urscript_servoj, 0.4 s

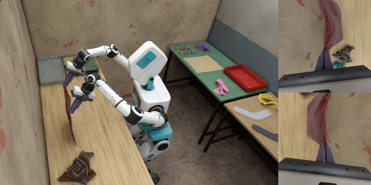R joints 133 17 -107 62 -72 80 -53, 629 -108 1185, 54 7 -84, 83 10 55, 4. L joints 130 22 -97 71 95 -91 -36, 599 147 1185, 54 6 -84, -83 -10 -54, 3. Torso joints 279. Base. Camera 550 1067 2134, -28 -70 -66, -96 27 11
servoj([2.3155, 0.2958, -1.8597, 1.0815, -1.2640, 1.3958, -0.9333]) # right
rq_move(247) # right
servoj([2.2679, 0.3906, -1.6844, 1.2401, 1.6614, -1.5968, -0.6269]) # left
rq_move(250) # left
set_torso([0.279])
set_base([0.000, 0.000, 0.0000])

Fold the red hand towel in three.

servoj([2.3083, 0.3359, -1.8669, 1.1785, -1.2643, 1.3930, -0.8854]) # right
rq_move(243) # right
servoj([2.2489, 0.4307, -1.6814, 1.3426, 1.6644, -1.5994, -0.5660]) # left
rq_move(255) # left
set_base([0.000, 0.000, 0.0002])
